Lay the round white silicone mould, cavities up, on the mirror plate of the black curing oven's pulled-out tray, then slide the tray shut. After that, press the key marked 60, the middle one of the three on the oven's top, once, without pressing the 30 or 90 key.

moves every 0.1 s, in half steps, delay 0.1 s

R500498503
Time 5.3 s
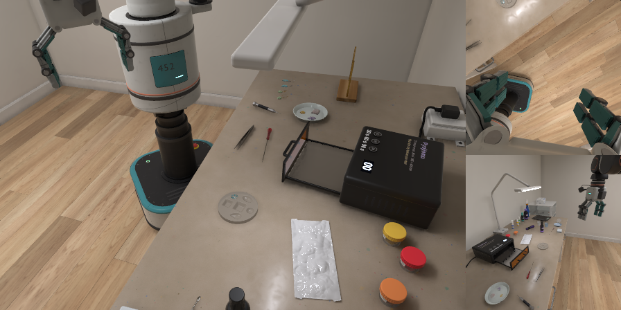C538 R430565398500600500410500456120e427447503

R510504499500498500500
R526514493500496500497
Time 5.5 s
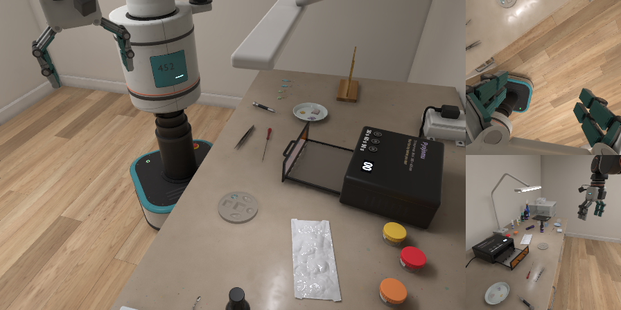C538 R430566398500600500410500456120e427447502

R549528483500492500500
R568540478500488500497
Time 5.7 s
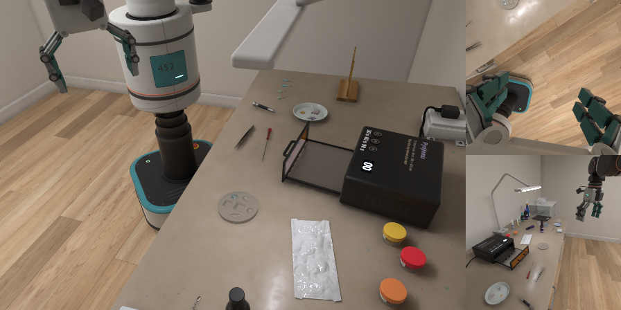C538 R435569396500600500412500453117e429449499

R578550474500486500500
R583556473500486500500
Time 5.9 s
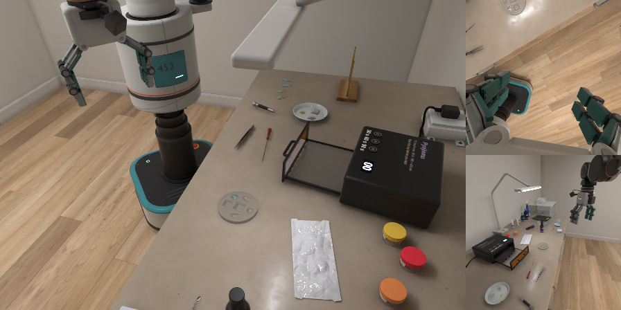C538 R444575392500600500414500449114e433453494

R583560473499486498500
R580560473499484498496
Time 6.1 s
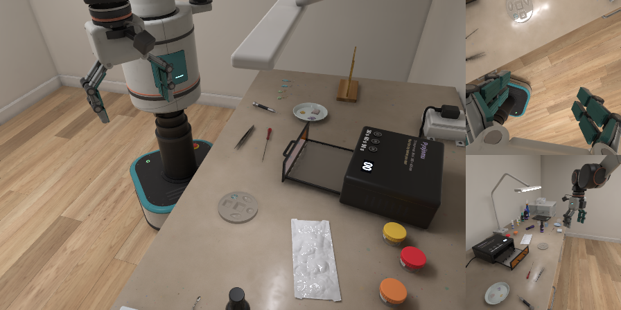C538 R453582389500600500417500444114e437458488

R580560473499484498500
R580560473499486498497
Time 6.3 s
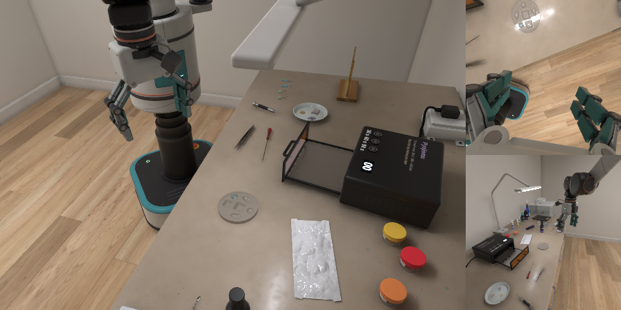C538 R462589385500600500421500439110e441464483

R581560471500486500500
R584556472500484500497
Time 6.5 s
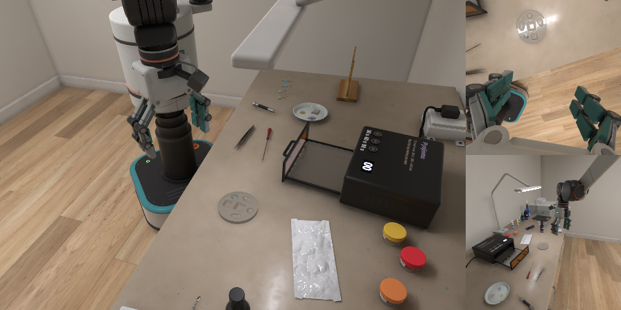C538 R471596382500600500424500435108e446471478

R586552470499484498500
R586550470499486498500
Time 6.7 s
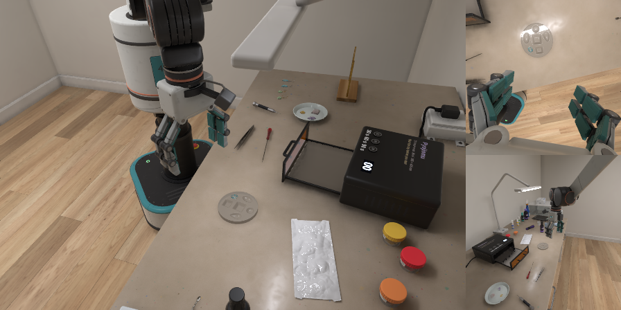C538 R480602378500600500428500430105e451478474

R578554474499488498500
R567562476499488498500
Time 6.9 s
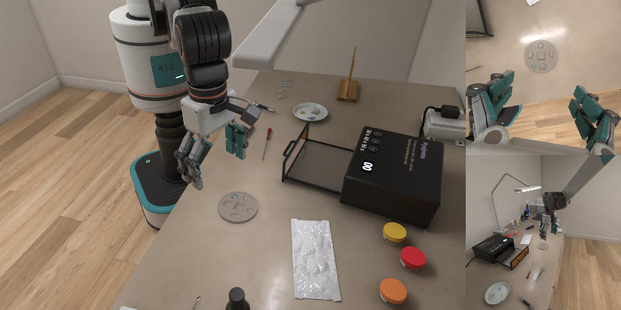C538 R489609374500600500432500427105e456486470

R545558485499490498500
R519546494
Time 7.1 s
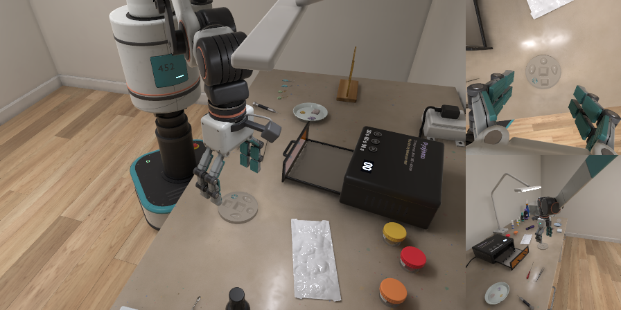C538 R495616372500600500435500424105e459493467

R503526500
hold
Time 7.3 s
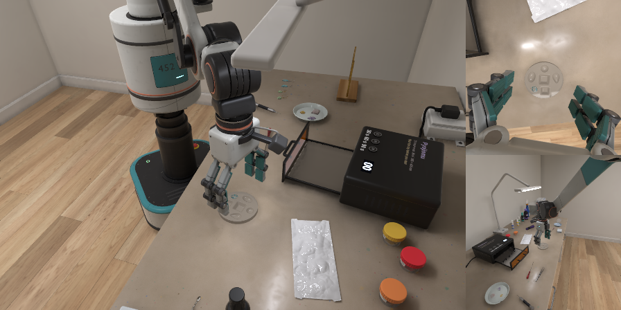C538 R495620372500600500435500424105e460496466

R498498501
hold
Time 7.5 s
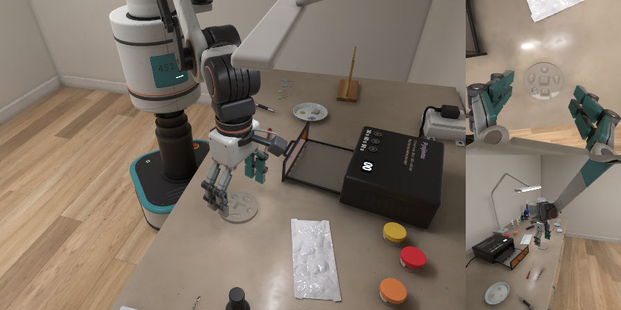C538 R495620372500600500435500424105e460496466

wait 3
R497494503
hold
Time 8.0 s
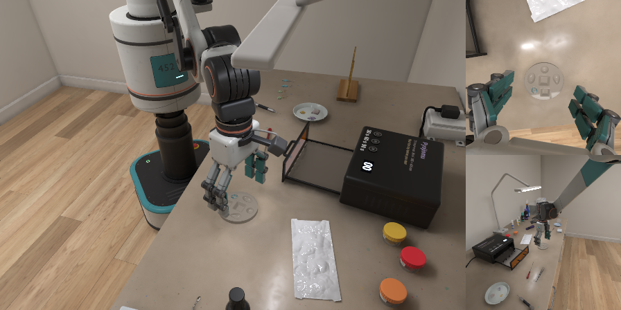C538 R495620372500600500435500424105e460495466

R498494501500498500500
R498496501
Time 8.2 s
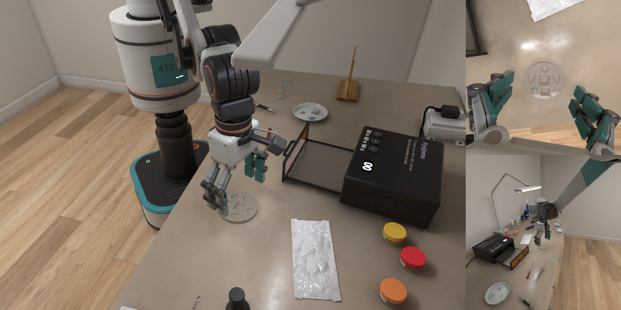C538 R495619372500600500435500424105e460495467

R498496501500500500500
R498502501
